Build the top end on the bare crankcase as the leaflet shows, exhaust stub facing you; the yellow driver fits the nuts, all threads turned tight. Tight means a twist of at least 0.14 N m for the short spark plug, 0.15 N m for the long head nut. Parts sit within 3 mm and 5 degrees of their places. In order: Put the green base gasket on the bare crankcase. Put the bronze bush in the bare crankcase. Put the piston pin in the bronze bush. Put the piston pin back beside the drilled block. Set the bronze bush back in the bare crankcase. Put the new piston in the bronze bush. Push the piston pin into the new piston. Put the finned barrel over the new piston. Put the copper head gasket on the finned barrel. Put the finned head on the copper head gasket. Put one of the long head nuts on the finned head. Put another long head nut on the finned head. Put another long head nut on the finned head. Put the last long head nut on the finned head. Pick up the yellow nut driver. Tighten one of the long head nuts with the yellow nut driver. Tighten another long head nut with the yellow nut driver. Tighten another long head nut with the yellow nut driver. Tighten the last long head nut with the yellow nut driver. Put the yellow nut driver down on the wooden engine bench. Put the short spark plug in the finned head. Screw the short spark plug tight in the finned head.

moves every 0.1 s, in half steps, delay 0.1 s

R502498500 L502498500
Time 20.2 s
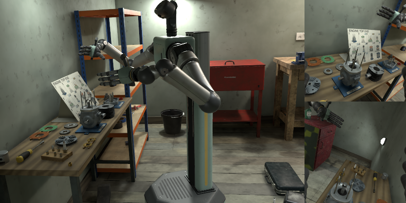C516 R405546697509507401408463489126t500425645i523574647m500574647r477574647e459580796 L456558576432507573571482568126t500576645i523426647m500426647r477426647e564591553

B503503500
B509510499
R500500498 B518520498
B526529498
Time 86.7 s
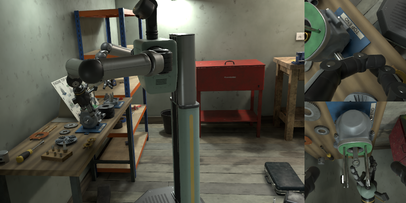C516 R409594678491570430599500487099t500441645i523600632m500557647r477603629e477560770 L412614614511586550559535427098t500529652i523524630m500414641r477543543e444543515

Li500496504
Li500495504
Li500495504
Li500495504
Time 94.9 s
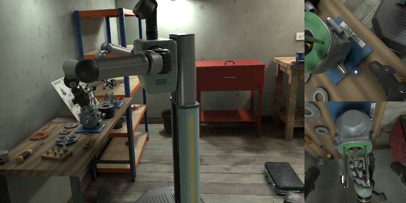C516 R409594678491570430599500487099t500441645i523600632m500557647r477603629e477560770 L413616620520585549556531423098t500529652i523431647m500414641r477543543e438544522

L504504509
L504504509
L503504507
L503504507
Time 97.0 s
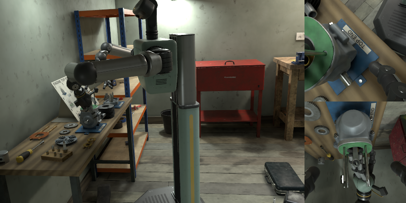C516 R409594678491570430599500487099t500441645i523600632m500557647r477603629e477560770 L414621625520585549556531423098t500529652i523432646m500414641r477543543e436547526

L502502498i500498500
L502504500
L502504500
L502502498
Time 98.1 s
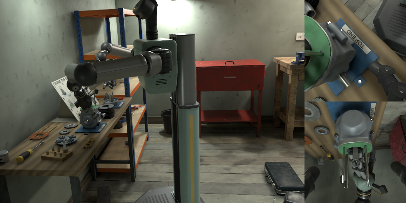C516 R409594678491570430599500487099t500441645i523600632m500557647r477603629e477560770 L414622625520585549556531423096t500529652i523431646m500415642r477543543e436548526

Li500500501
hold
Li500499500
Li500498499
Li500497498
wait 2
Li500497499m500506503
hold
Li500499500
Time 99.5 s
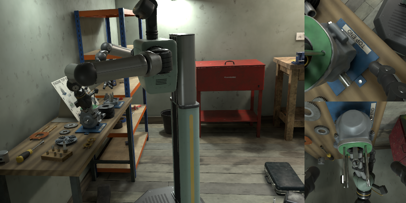C516 R409594678491570430599500487099t500441645i523600632m500557647r477603629e477560770 L414622626520585549556531423092t500529652i523433648m500420644r477543543e436548526

Li500496498
Li500497498
Li500496498
Li500495498
Li500496499
Li500498500
Li500499500
L502498498i500499500
L502496498
Li500498500
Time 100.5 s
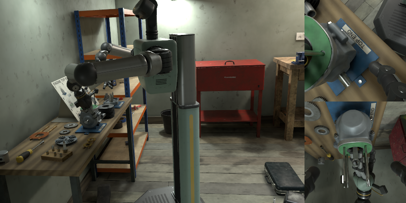C516 R409594678491570430599500487099t500441645i523600632m500557647r477603629e477560770 L414622626520585549556531423092t500529652i523432647m500420644r477543543e436548526

L504496499
L504494499i500497499m500504502
L502492498i500496498
L500492498m500501500
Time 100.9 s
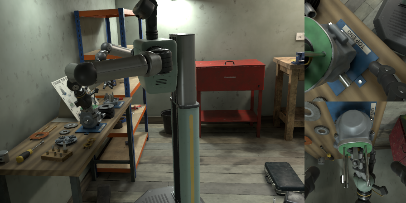C516 R409594678491570430599500487099t500441645i523600632m500557647r477603629e477560770 L414621626520585549556531423090t500529652i523431647m500422645r477543543e436547526

L502490498m500499499
L502490498i500497499
L502490498m500499499
L500490498i500498500e502486502
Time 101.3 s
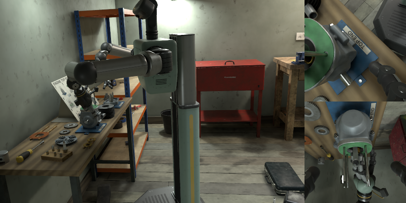C516 R409594678491570430599500487099t500441645i523600632m500557647r477603629e477560770 L414619625520585549556531423090t500529652i523430646m500422645r477543543e436546526

Li500499500e500488502
L502494500i500500501
hold
Li500501500
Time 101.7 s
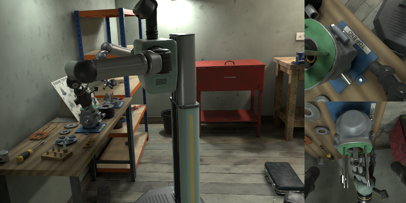C516 R409594678491570430599500487099t500441645i523600632m500557647r477603629e477560770 L414618625520585549556531423090t500529652i523431647m500422644r477543543e436545526

L502500498i500499499
Li500498499
Li500499499m500496498
Lm500495498
Li500499499
Li500499500m500496498
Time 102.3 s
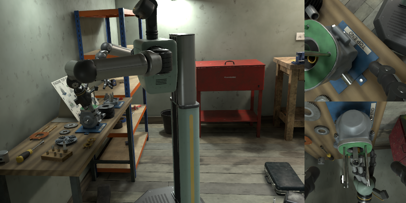C516 R409594678491570430599500487099t500441645i523600632m500557647r477603629e477560770 L414618625520585549556531423094t500529652i523431646m500417643r477543543e436545526

Lm500497498
Li500500501m500497498
Lm500498499
hold
Li500499500
Li500499499
Li500498499
hold
Li500499499
hold
L499498496498504502500i500498499
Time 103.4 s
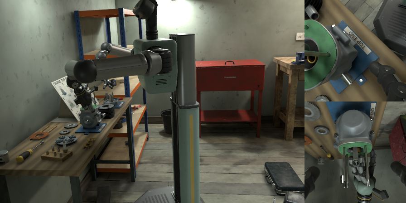C516 R409594678491570430599500487099t500441645i523600632m500557647r477603629e477560770 L414618625520585549556531423098t500529652i523431647m500414640r477543543e436545526

L497496495494508501500i500499500
L497496495492510500500
L495496495493510503500
L495498493493508503500i500501500
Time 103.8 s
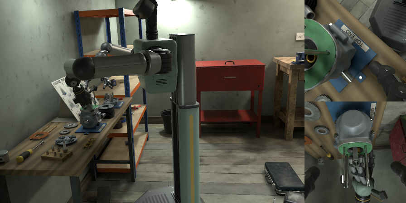C516 R409594679491570430599500487099t500441645i523600632m500557647r477603629e477560770 L413618625523587543551527418098t500529652i523430646m500414640r477543543e434541530

L497498493494508501500
L497496495494510501500
L497496495494510501500
L497496495494508501500
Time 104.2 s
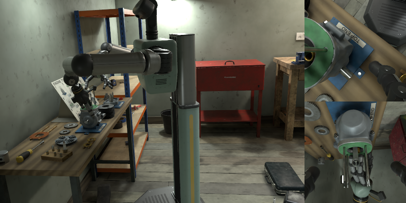C516 R409594678491570430599500487099t500441645i523600632m500557647r477603629e477560770 L411617623525589537545524414098t500529652i523431646m500414640r477543543e432538534

L498498491494506501500
L498498489493506503500
L500498492493506503500
L499496494494506501500
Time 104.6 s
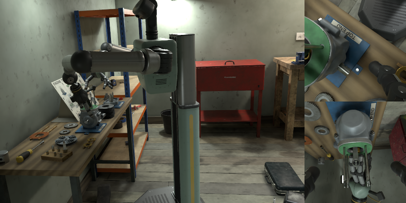C516 R409594678491570430599500487099t500441645i523600632m500557647r477603629e477560770 L410617622526591532540520411098t500529652i523431646m500414640r477543543e431536537

L499496494494506501500
L499498496
L501500496
L503502497
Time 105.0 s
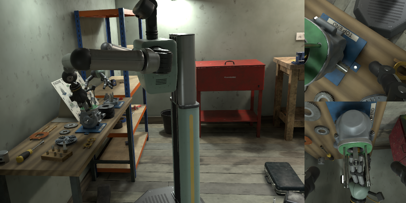C516 R409594679491570430599500487099t500441645i523600632m500557647r477603629e477560770 L410617621526592528538517409098t500529652i523431646m500414640r477543543e431534539

hold
L502502498
hold
L504500501500496502500
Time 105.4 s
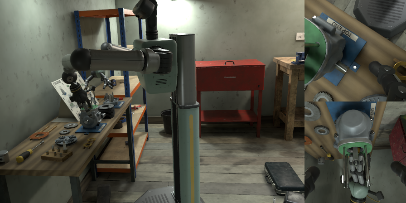C516 R409594678491570430599500487099t500441645i523600632m500557647r477603629e477560770 L410618621526592528538517409098t500529652i523431646m500414640r477543543e431535539

L506498501499490504500
L508496500499488506500
L508496500497490505500
L508496502497490505500
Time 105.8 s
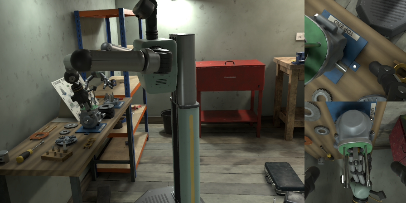C516 R409594678491570430599500487099t500441645i523600632m500557647r477603629e477560770 L411617621521594529544517412098t500529652i523431646m500414640r477543543e431535537

L506498501499488506500
L506498501499488506500
L506498499497488505500
L508498502497490505500i500499500
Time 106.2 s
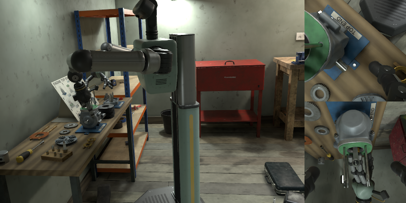C516 R409594678491570430599500487099t500441645i523600632m500557647r477603629e477560770 L412617622515595528551517416098t500529652i523431646m500414640r477543543e432535535

L508496502497490505500
L510496502497488503500i500501501
L508496502497490503500i500501501
L504498501
